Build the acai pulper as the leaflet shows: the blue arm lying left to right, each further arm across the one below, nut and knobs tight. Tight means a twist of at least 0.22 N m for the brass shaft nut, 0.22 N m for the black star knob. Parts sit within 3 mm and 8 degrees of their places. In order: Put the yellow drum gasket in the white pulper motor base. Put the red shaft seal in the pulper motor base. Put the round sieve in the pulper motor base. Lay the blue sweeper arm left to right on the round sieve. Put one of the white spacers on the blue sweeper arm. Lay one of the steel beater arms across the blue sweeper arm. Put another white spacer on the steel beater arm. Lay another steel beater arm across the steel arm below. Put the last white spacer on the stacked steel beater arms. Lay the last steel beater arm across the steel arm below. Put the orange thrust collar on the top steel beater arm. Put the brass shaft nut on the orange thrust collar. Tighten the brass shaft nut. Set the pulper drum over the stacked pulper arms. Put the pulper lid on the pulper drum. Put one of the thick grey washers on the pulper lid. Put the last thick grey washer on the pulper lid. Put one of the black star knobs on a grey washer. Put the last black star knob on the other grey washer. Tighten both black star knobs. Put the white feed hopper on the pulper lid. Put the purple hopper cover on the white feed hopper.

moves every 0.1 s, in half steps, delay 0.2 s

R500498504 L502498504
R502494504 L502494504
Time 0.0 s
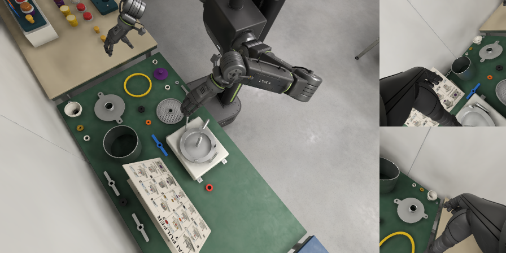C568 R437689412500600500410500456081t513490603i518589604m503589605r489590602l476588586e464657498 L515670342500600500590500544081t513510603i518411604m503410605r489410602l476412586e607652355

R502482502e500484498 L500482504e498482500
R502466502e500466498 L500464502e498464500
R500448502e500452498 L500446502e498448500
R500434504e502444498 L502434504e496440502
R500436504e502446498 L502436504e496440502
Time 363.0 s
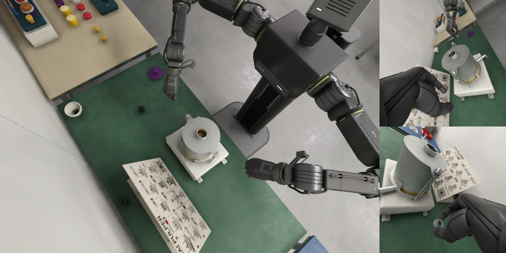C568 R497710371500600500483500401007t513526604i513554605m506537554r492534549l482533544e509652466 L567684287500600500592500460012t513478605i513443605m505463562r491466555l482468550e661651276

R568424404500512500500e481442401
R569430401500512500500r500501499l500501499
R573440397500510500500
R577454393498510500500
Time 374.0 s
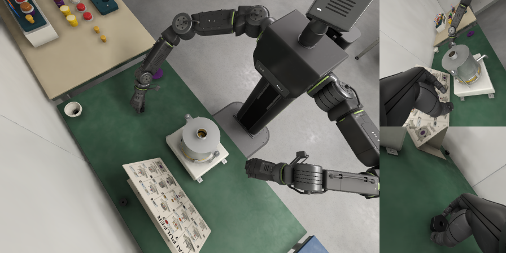C568 R451765380500600500460500408019t513516604i512560605m505536555r492534550l483533545e505683446 L567684287500600500592500460012t513478605i513443605m505463562r491466555l482468550e661651276

R543406468
R560398454
R571398445
R577400441r500501499l500501499
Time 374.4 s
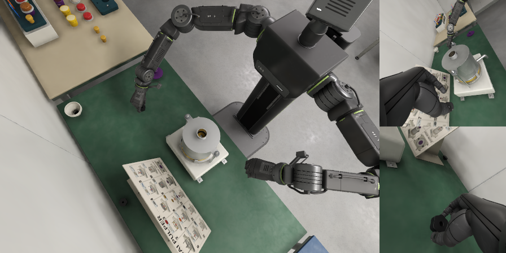C568 R454754377499600500460500408020t513516605i512560605m505537553r492534548l482534544e504674448 L567684287500600500592500460012t513478605i513443605m505463562r491466555l482468550e661651276

R579402439e497430488
R581402437e499438484
R583402436e500442482
R583402436e502446480
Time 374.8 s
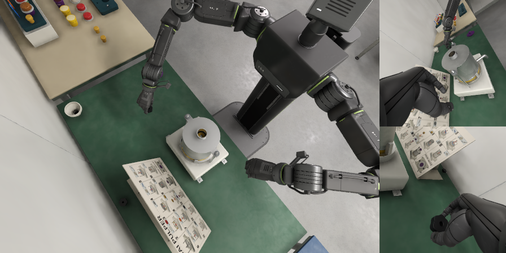C568 R466738367499600500460500408020t513516605i512560605m505537553r491535547l482535543e503660449 L567684287500600500592500460012t513478605i513443605m505463562r491466555l482468550e661651276

R581404437e501450470
R580406435e503450464
R582408434e504450457
R586412434e505452449
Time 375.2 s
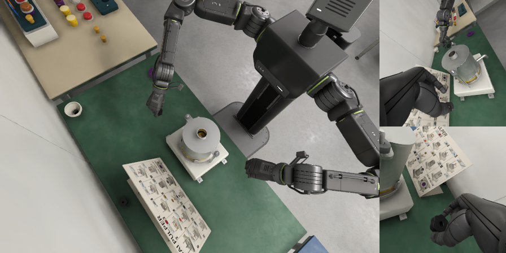C568 R482719355500600500460500408020t513516605i512560605m505537553r492535547l482535543e503648445 L567684287500600500592500460012t513478605i513443605m505463562r491466555l482468550e661651276

R588418432e507454445
R592426427e510454433
R596436425e513458423
R599442421e519458416
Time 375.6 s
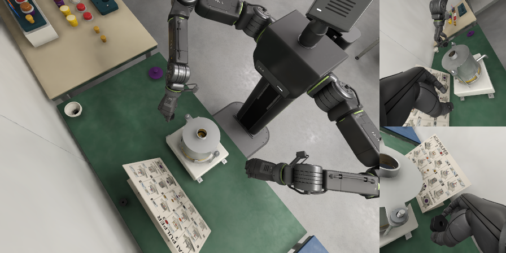C568 R494706344500600500460500408020t513516605i512560605m505537553r492535547l482535543e504642439 L567684287500600500592500460012t513478605i513443605m505463562r491466555l482468550e661651276

R601450421e522462414
R601452421e530464407
R601456421e536466404
R603458420e542470404
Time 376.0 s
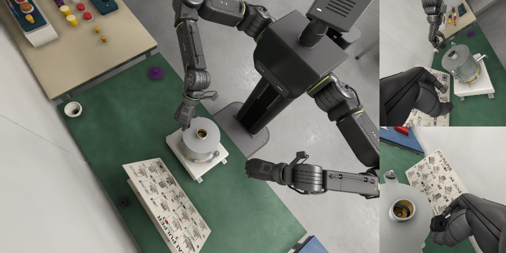C568 R513695329500600501460500408020t513516605i512560605m505537553r492535547l482535543e508633421 L567684287500600500592500460012t513478605i513443605m505463562r491466555l482468550e661651276

R603462418e546476404
R599486423e548488403
R592514429e546502408
R566544450t500519495r500501500
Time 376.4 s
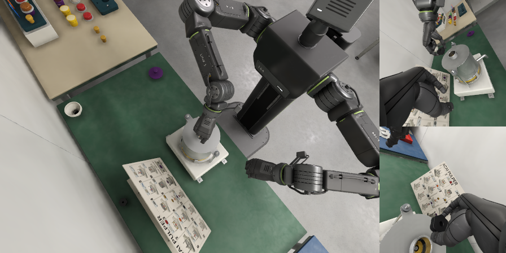C568 R528689316500600501460501408020t513516605i512560605m505537553r492535547l482535543e514629408 L567684287500600500592500460012t513478605i513443605m505463562r491466555l482468550e661651276

R538558473
R513548493
hold
R500508504498500500500
